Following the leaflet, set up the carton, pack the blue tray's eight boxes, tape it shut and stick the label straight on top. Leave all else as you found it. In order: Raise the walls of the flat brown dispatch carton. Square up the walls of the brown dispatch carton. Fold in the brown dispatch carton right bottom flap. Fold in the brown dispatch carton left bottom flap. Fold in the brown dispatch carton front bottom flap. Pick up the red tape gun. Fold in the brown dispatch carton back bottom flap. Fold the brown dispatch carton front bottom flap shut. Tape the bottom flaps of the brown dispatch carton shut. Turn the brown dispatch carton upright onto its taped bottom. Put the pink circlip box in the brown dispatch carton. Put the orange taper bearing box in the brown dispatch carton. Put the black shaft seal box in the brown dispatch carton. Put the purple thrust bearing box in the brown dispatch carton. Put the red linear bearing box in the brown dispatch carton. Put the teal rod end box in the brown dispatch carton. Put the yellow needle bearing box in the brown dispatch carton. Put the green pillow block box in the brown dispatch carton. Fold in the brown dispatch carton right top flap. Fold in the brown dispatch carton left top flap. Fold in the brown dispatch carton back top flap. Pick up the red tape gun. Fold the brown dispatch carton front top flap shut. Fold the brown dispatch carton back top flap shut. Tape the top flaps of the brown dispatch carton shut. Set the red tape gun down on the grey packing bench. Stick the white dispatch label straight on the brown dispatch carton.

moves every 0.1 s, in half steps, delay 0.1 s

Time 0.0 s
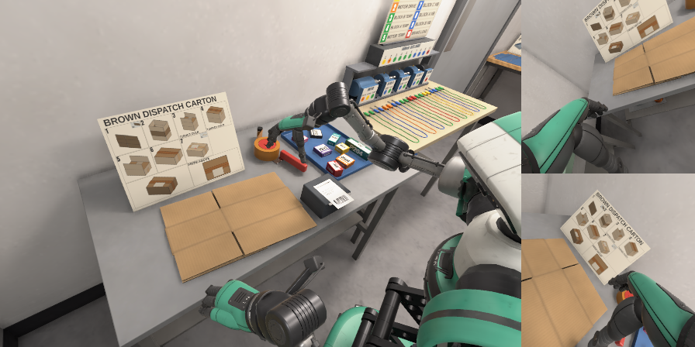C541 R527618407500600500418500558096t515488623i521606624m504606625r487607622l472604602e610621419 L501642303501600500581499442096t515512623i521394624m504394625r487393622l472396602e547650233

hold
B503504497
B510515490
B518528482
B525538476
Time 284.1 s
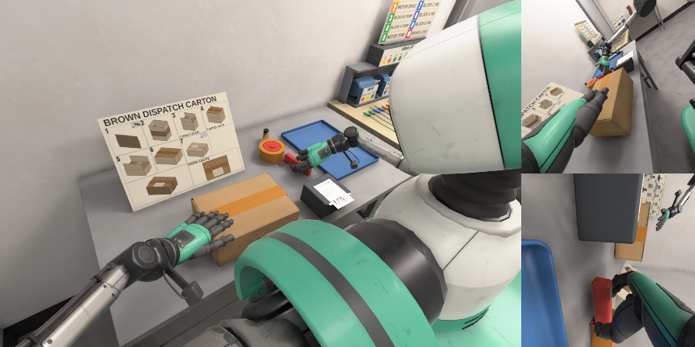C541 R548665452439564546440500420055t515511624i524582625m506582625r490541564l478540557e633617382 L479641332510598518452521415030t556396574i527357597m504346602r482355597l460377585e455561230

hold
R500478500l501500501e512488506
R500450500
R503434498
R507436492r500499501l500499501
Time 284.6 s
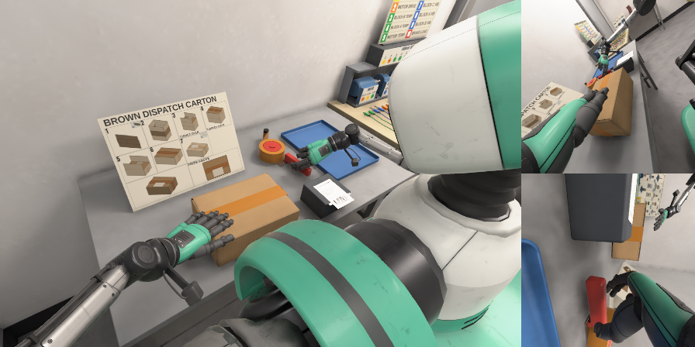C541 R549658452439564546440500420055t515511624i524582625m507582625r490541565l479540559e636613383 L479641332510598518452521415030t556396574i527357597m504346602r482355597l460377585e455561230

R507440489
R507442489500500500500
R524454489508514497500
R546472481517534489500
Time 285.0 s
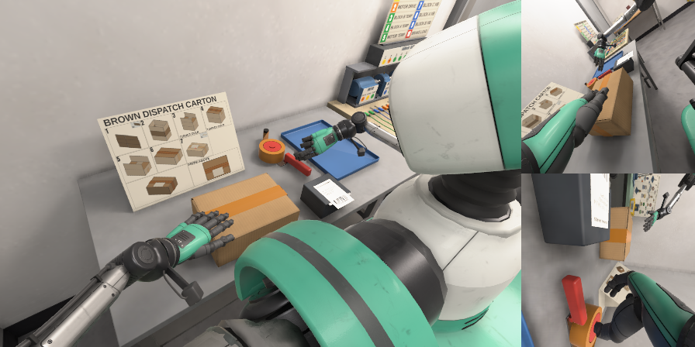C541 R550647451439564546440500420055t515511624i524582625m507582625r490540566l478539560e641610383 L479641332510598518452521415030t556396574i527357597m504346602r482355597l460377585e455561230

R559484474518544494500
R553488471514546504500
R545494473506546518500e565476434
R538496478499546528500e544514420
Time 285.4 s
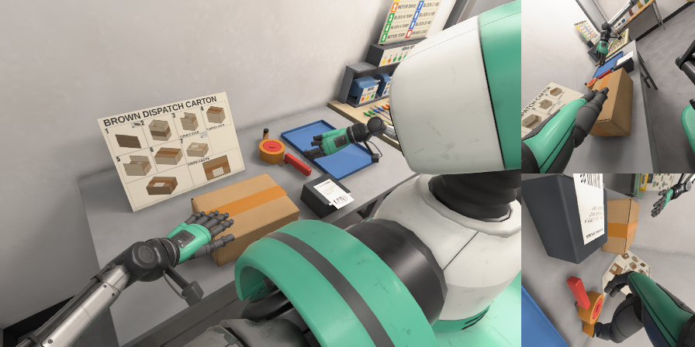C541 R561643447458560568420510441055t515511624i524582625m507582625r490540566l478539560e659600374 L479641332510598518452521415030t556396574i527357597m504346602r482355597l460377585e455561230

R541500481496546534500
R541500481494544535500
R541502478493544536500
R540502473491544537500
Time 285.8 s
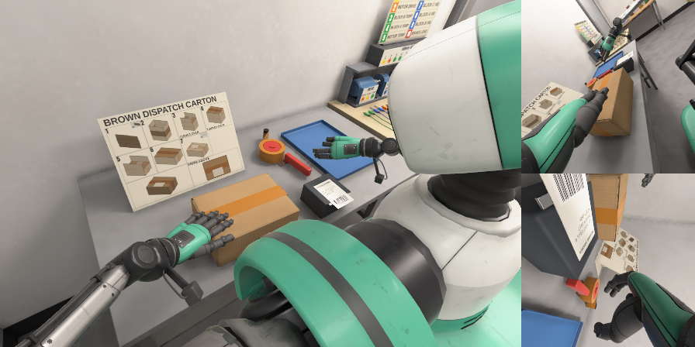C541 R570642443469554579405489470055t515511624i524582625m507582625r490540566l478539560e667604356 L479641332510598518452521415030t556396574i527357597m504346602r482355597l460377585e455561230

R542504469494542538500
R547506466494540538500e496524401
R559512459494542538500e514484418
R575520446493542536500e530450431
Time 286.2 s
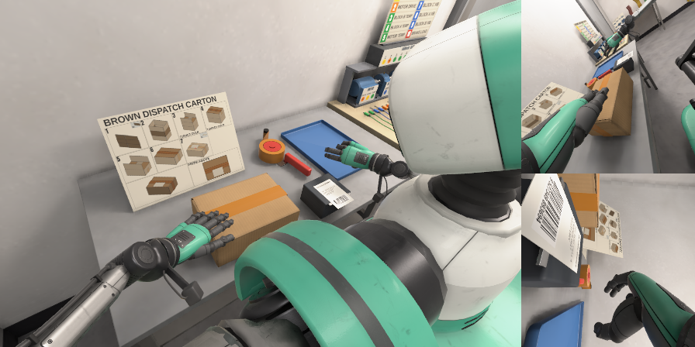C541 R580642437480551584407462501055t515511624i524582625m507582625r490540566l478539560e667610336 L479641332510598518452521415030t556396574i527357597m504346602r482355597l460377585e455561230

R589528438493542536500t500505500i500495500m500495500e531438435
R594530431496540537500
R582528423497532535500t500505500i500495500m500495500e505458422
R559526410496522534500t500504500i500495500m500495500e493468417
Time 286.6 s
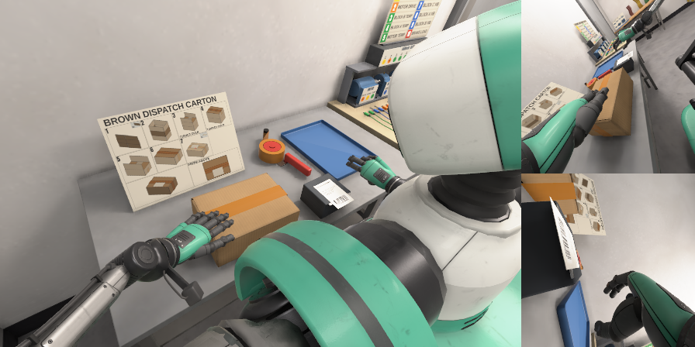C541 R598646424492551586425440528048t515515625i524578625m507578625r490540566l478539560e672599321 L479641332510598518452521415030t556396574i527357597m504346602r482355597l460377585e455561230

R535520402496514534500t500504500i500495500m500496500e459494380
R509516399494506535500t500504500e418518351
R490516401494498538500t500506499i500497499m500497499r500500499e393524355
R469518412498486542500t500501500i500499500m500499500e430516420
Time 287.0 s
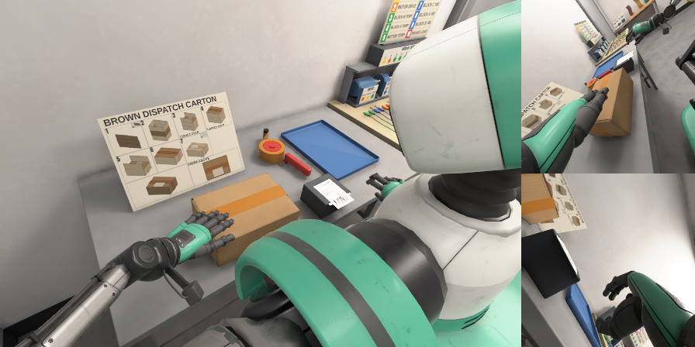C541 R606650405489551585446425538038t515519625i524573625m507573625r490540566l478539560e664596297 L479641332510598518452521415030t556396574i527357597m504346602r482355597l460377585e455561230

R449520426503478546500t500505499i500498500m500498500e484514492
R437520445508472549500t500499501i500501501m500501501e512532534
R432516462510470548500t500499500e506552546
R439512477510474538500e498554542
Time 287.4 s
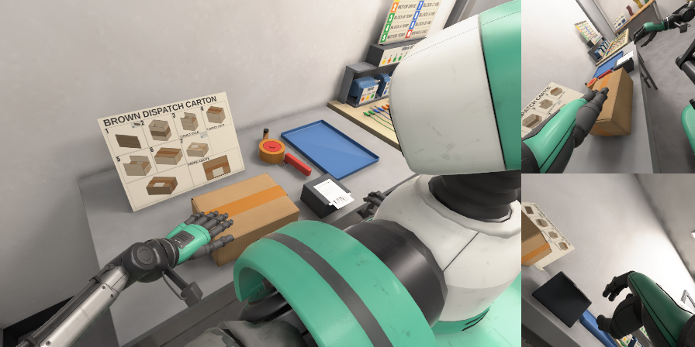C541 R596652389463541584469410530033t515523624i524571625m507571625r490540566l478539560e656600290 L479641332510598518452521415030t556396574i527357597m504346602r482355597l460377585e455561230

R452508487508482527500
R472506494504490515500
hold
hold
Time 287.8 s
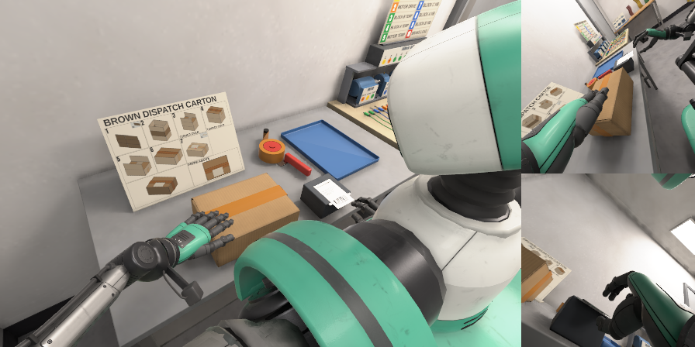C541 R585653385445526580485403521036t515521624i524572626m507572626r490540566l478539560e655609296 L479641332510598518452521415030t556396574i527357597m504346602r482355597l460377585e455561230

hold
hold
R481504525
R467508546
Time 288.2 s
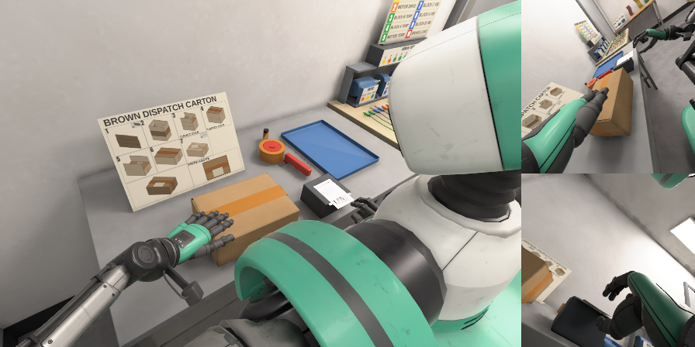C541 R585654385445526579485403521036t515521624i524572626m507572626r490540566l478539560e655609296 L479641332510598518452521415030t556396574i527357597m504346602r482355597l460377585e455561230

R467506549
R478502533
R488500517
hold
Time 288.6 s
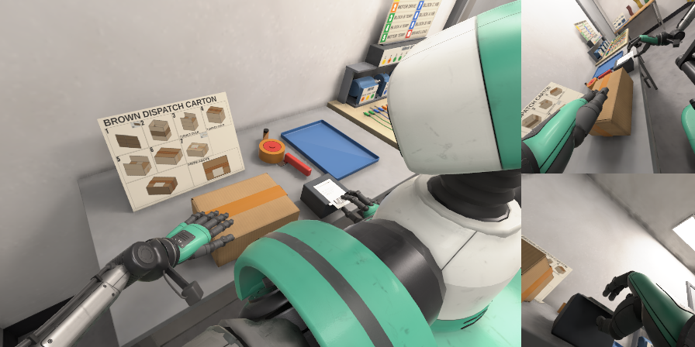C541 R579655394445526579485403521036t515521624i524572626m507572626r490540566l478539560e652616301 L479641332510598518452521415030t556396574i527357597m504346602r482355597l460377585e455561230

hold
Rt500502501i500496500m500497500
Rt500505501i500494500m500494500
Rt500505500i500493500
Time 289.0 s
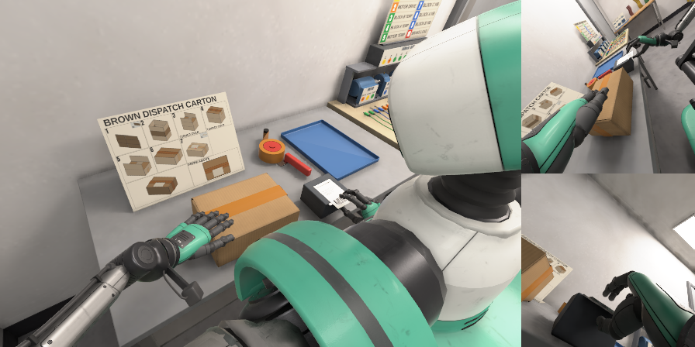C541 R579655394445526579485403521035t515522624i524571626m507572626r490540566l478539560e652616301 L479641332510598518452521415030t556396574i527357597m504346602r482355597l460377585e455561230

Rt500507500i500493500m500494500
Rt500506500i500493500m500494500
Rt500505500i500493500m500494500
Rt500506500i500493500m500494500
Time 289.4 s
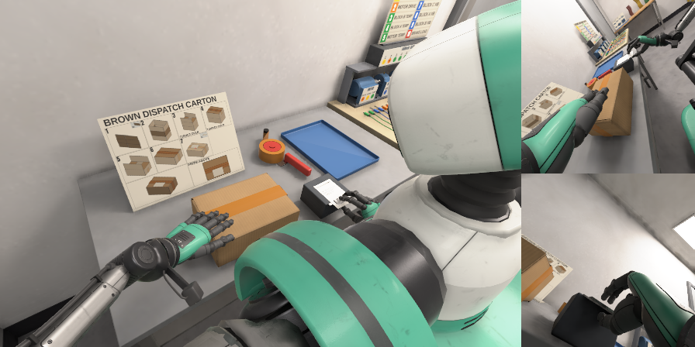C541 R579655394445526579485403521019t515529625i524562626m507564626r490540566l478539560e652616301 L479641332510598518452521415030t556396574i527357597m504346602r482355597l460377585e455561230

Rt500506500i500493500m500494500
Rt500506499i500493499m500494499
Rt500506499i500494499m500494499
Rt500505500i500498500m500495500
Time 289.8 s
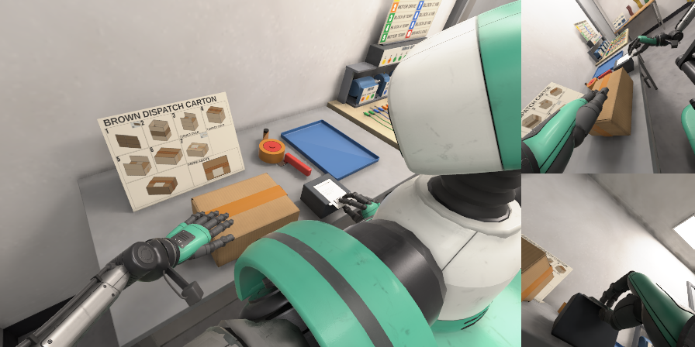C541 R579655394445526579485403521004t515536625i524554626m507556625r490540566l478539560e652616301 L479641332510598518452521415030t556396574i527357597m504346602r482355597l460377585e455561230

Rt500504500i499499499m500496500
Rt500501500i499497499m500499500
Rt500507497i498493498m499496498l500501499
Rt501514494i498490497m499493496r500500497l501500497
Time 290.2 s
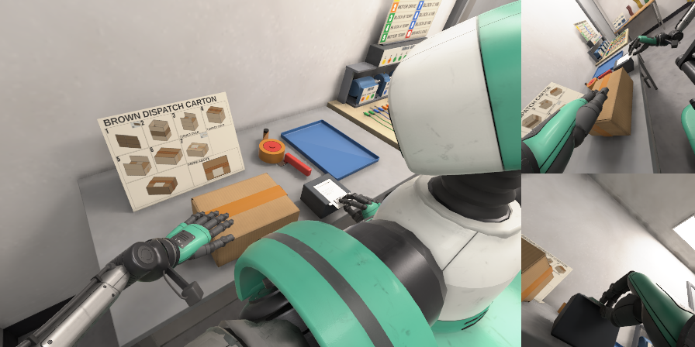C541 R579655394445526579485403521000t515539625i524553626m507553626r490540566l478539560e652616301 L479641332510598518452521415030t556396574i527357597m504346602r482355597l460377585e455561230

R500500500t502519492i497488495m499490494l501501497
R500490500r500500497
R502476499r500500497l501501498
R502460496m499492496l500500498
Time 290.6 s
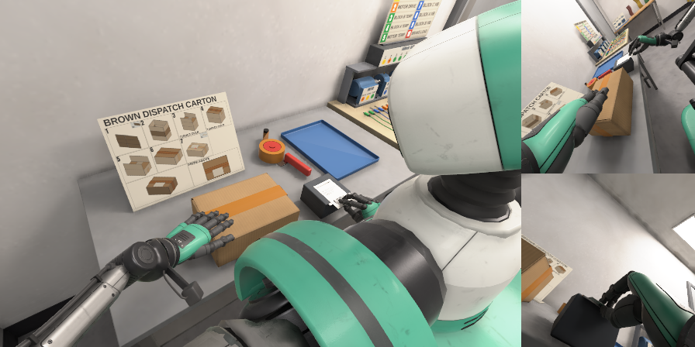C541 R579654394445526579485403521000t515541624i525551626m507552625r490540563l479540557e652616301 L479641332510598518452521415030t556396574i527357597m504346602r482355597l460377585e455561230

R504446492r500500497l500500498
R507430487493500495500r500501497l500500498
R509426485487500490500
R505448491489500493500i497491496m498491495r500501498l500501498
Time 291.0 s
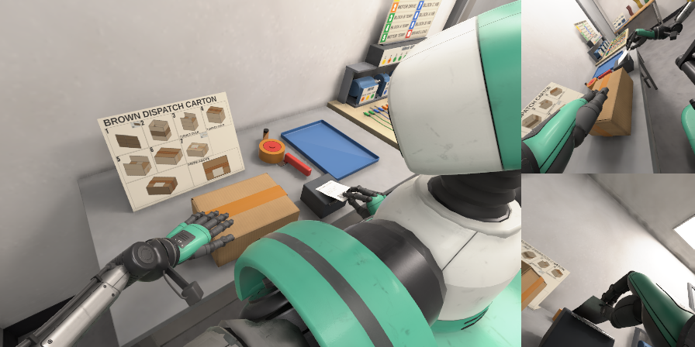C541 R580644393445528579484404523000t515541624i524550625m507552625r490540559l479540554e656609297 L479641332510598518452521415030t556396574i527357597m504346602r482355597l460377585e455561230

hold
R501498502500500500500
R501500502r500501499l500501499
hold
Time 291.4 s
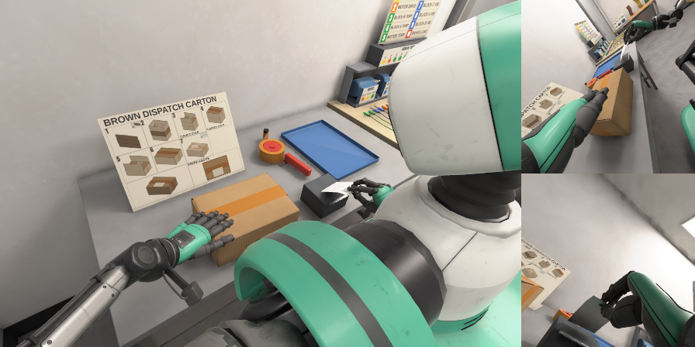C541 R580637392446534577480406528000t515541624i524550625m505552625r490541557l478541552e658603293 L479641332510598518452521415030t556396574i527357597m504346602r482355597l460377585e455561230

R493496501500498500500
R458482508500486500500r500501499l500500499
R417466514500472500500
R394456517499464498500
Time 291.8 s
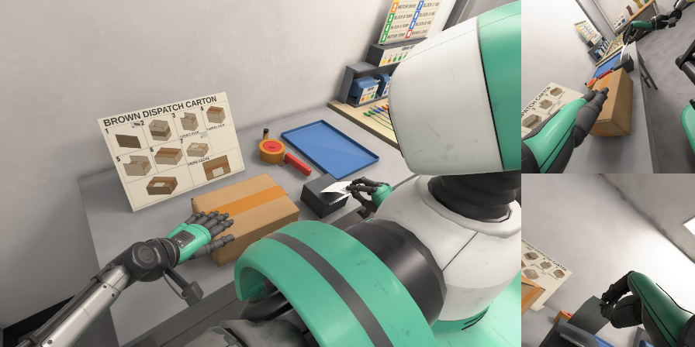C541 R577636392443534575479406527000t515541624i524550625m505552625r490542557l478542551e658604295 L479641332510598518452521415030t556396574i527357597m504346602r482355597l460377585e455561230

R391456514497460500500
R391456510497458500500
R392458509499456498500
R394468504499454498500
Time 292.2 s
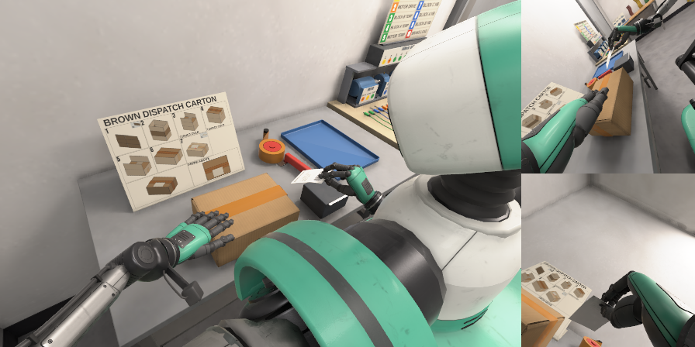C541 R551626395423535554472406521000t515541624i524550625m505552625r490542556l478542551e662616322 L479641332510598518452521415030t556396574i527357597m504346602r482355597l460377585e455561230

R398480504496454498500
R404490501496454498500
R412496501497454500500
R419502500499454498500
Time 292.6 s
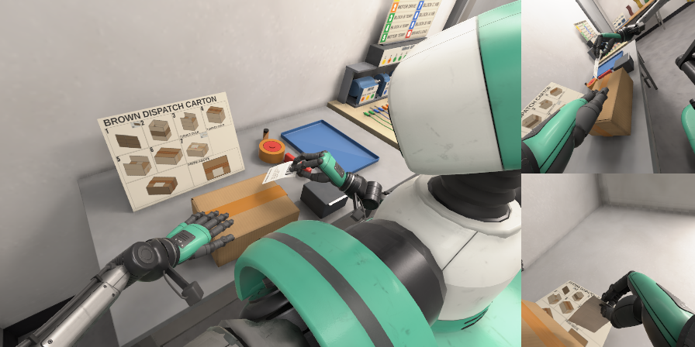C541 R531622394411536529466407513000t515541624i524550625m505552625r490542556l478542551e659619346 L479641332510598518452521415030t556396574i527357597m504346602r482355597l460377585e455561230

R424504501498454497500
R430508502498456497500
R437510501498456497500
R444508500498454497500
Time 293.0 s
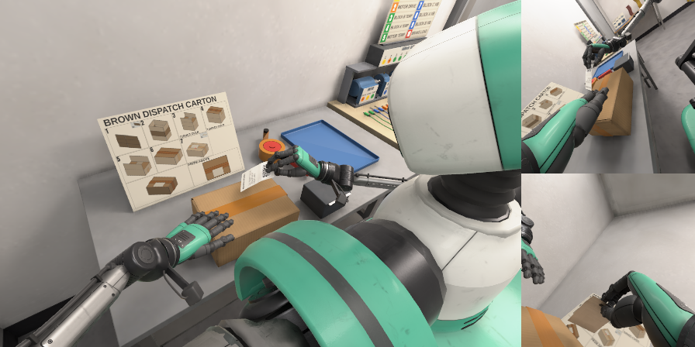C541 R515623393407537499463407503000t515541624i524550625m505552625r490542556l478542551e647614374 L479641332510598518452521415030t556396574i527357597m504346602r482355597l460377585e455561230

R450506504496454498500
R455508505498454497500
R461508505499456498500
R472506504499464498500
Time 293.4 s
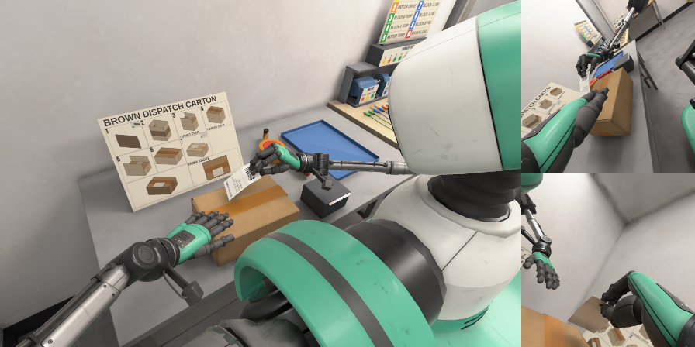C541 R504625392413537469463407492000t515541624i524550625m505552625r490542556l478542551e631610389 L479641332510598518452521415030t556396574i527357597m504346602r482355597l460377585e455561230

R482504504499476498500
hold
hold
hold
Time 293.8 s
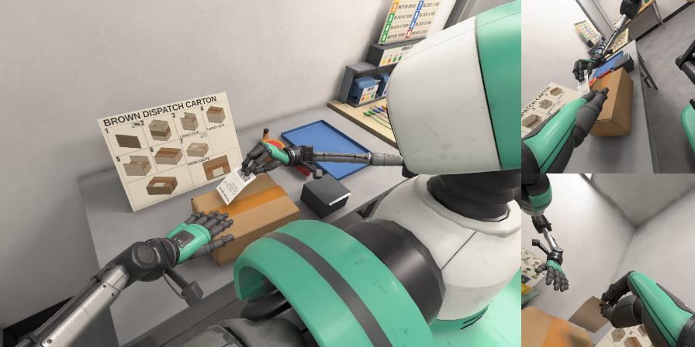C541 R500626393420537453465407486000t515541624i524550625m505552625r490542556l478542551e620609393 L479641332510598518452521415030t556396574i527357597m504346602r482355597l460377585e455561230

R500500500500500500500
hold
hold
R500512500 L486494531498506501500
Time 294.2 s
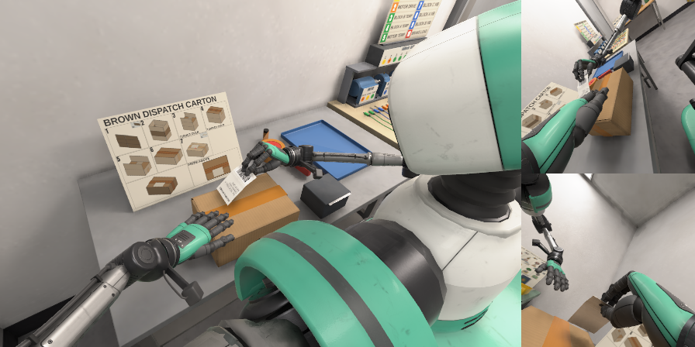C541 R500626393420537453465407486000t515541624i524550625m505552625r490542556l478542551e620609393 L479641332510598518452521415030t556396574i527357597m504346602r482355597l460377585e455561230

R502522499 L471490563497512502500
R500530500 L463488580495512504500
R500530503 L463486580495512504500
R507528505503500495500 L466486580495514504500
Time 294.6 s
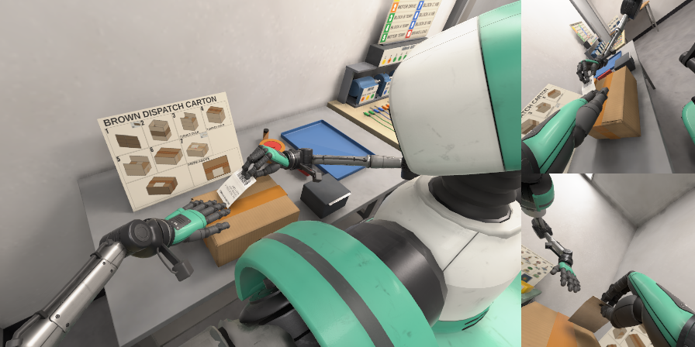C541 R500630392420537453465407486000t515541624i524550625m505552625r490542556l478542551e619610392 L474640342510598516446519418030t556396574i527357597m504346602r482355597l460377585e451574236

R512524506507500489500 L473490579495514504500
R515522509507500487500 L496506572497510502500
R512524506507500487500 L520524561498506504500
R509524505509500488500 L529536541500502503500
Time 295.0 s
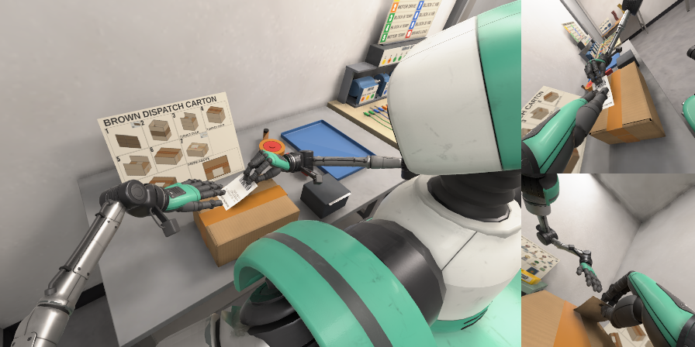C541 R502636394423544454459410483000t515541624i524550625m505552625r490542556l478542551e619609393 L469639358510599511438515423030t556396574i527357597m504346602r482355597l460377585e448591253

R505524503507500489500 L527540522
R503514500504500492500 L519542511
R502506499 L512538506
L505534503
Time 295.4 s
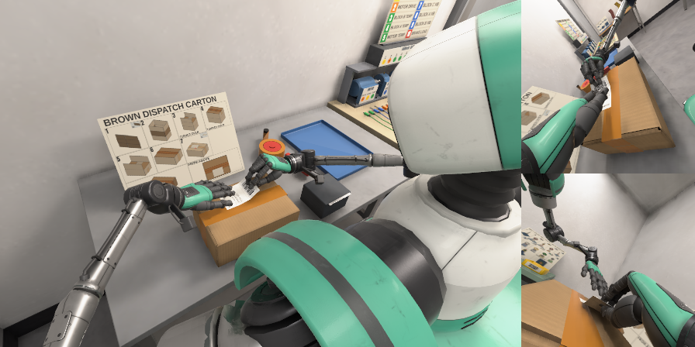C541 R503641395426551456453414479000t514541624i524550625m505552625r490542556l478542551e620608394 L475647364509599511437514423030t556396574i527357597m504346602r482355597l460377585e449598260

L503530500
Rt502517493m500490494r499501500 L502524499
L499518498e500500500
L499512498e498496501
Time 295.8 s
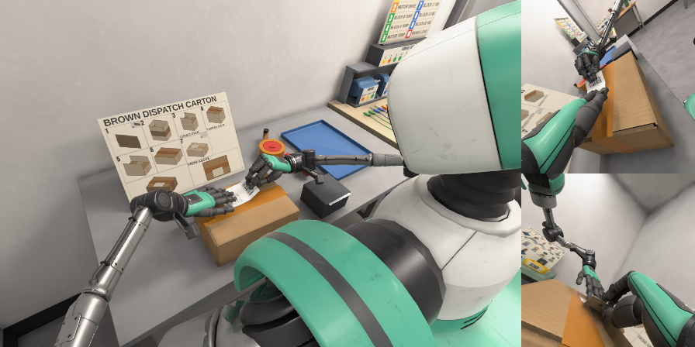C541 R503641395426552456452415479000t514541624i524550625m505552625r490543556l478542551e620608394 L475654365509599511437514423030t556396574i527357597m504346602r482355597l460377585e450601260

L500504500m500500499
hold
Lm500502502
hold
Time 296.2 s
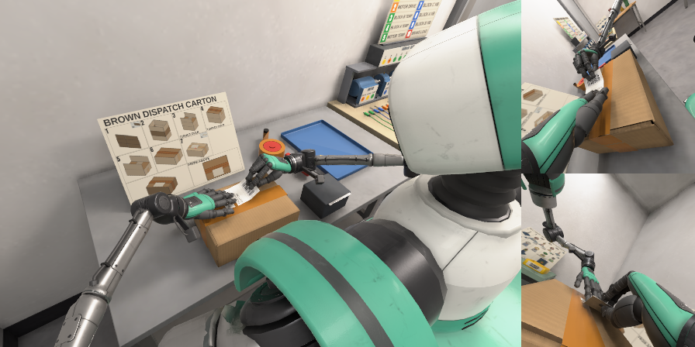C541 R503641394426552456452415479000t515541624i524550625m506552625r490543556l478542551e620608394 L475655365509599511438514423030t556396574i527357597m505345600r482355597l460377585e450600260

hold
L500508500m500502503
Rt501513495i497493497m500493496 L499516498
R500496500t500505499i499498499m500498499 L499514498
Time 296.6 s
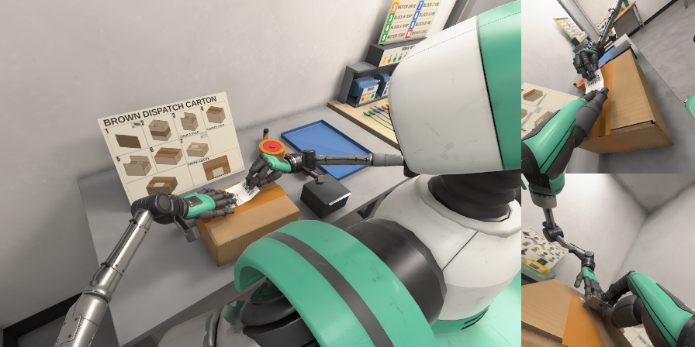C541 R503641394426552456452415479000t515541624i524550625m506552625r490543556l478542551e620608394 L475655365509599511438515423031t556396574i527357597m505345600r482355597l460377585e450600261

R500494500t500499500i500501500m500501500
R501494502t500499500i501501500 L502508499i500501501m499504505
R505494503t500498500i500502500m500502500 L502508499m499506506r500501502
R512494509t500498500i500502500m500502500 Li500502502m499506507
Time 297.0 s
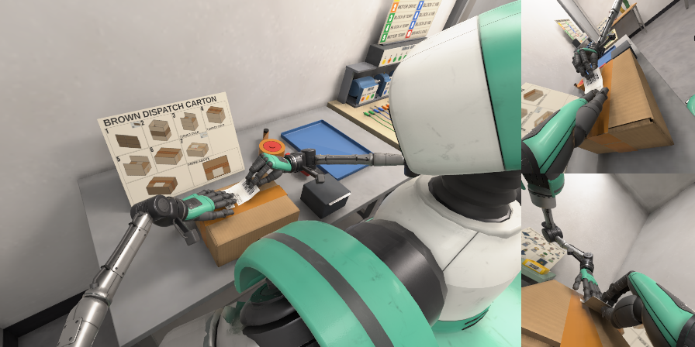C541 R503640394427552456452415479000t514539624i524552625m506553625r490543556l478542551e621608394 L475656365510599513438516423032t556396574i527355595m504344599r482354596l460377585e450601260

R521496514t500494500i500507500m500506500r500499501l500499501 Lr501501501
R530496519t501492499i500509500m500508500r500500503 Lr501502502
R536492523t501492499r500498506l501498505 Li500502503m500508509
R546484530r500499503l501499504 Li500502503r499501500
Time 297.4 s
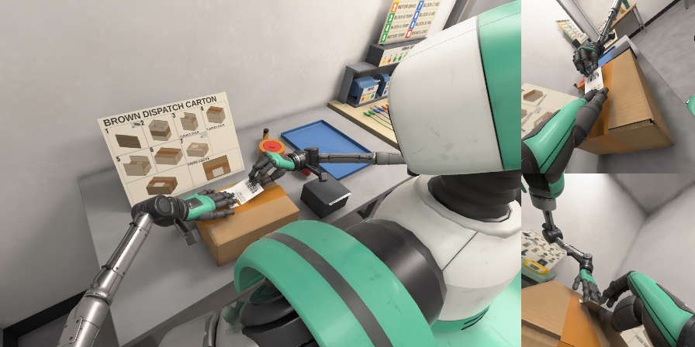C541 R507639396426552456453415479011t514532624i524558625m506559625r490543557l478541551e623606394 L476656365510599513438516424032t556396574i527356596m504344599r483355598l460377585e450601260

R559474533t500497500i499504500m500503500r501497504 Li500502503
R576462535503508500500t500494501i499508500m500508501r500499505l501499503 Li500501501m500508508r499500499
R589450532504516502500t500491501i500512500m500512501 Lm500508509r499500499
R595446530506518501500r500500502l501499502 Lr499500498
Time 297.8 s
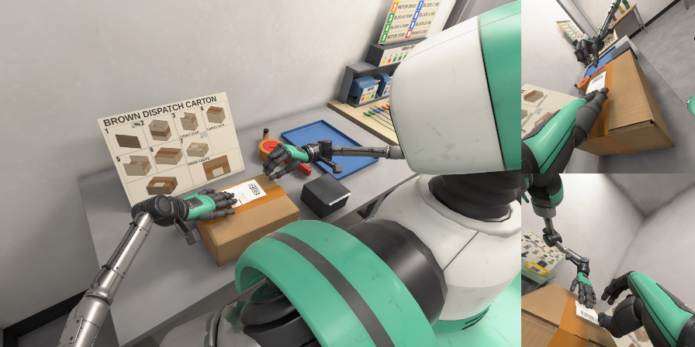C541 R519634403425552459452415479024t515526624i524565625m506565625r490540563l478539556e633601394 L476656365510599514437517424031t556396574i527356597m504345600r483356599l460377585e450601260

R591446528506518501500t500496500i500505500r500500501l500500502 Li500501501m499508509r499500498
R570458524504514502500 Li500502501m500509509r499499497
R545472515503510500500 Lr499498496
R522488508 Lm500509509r499497495
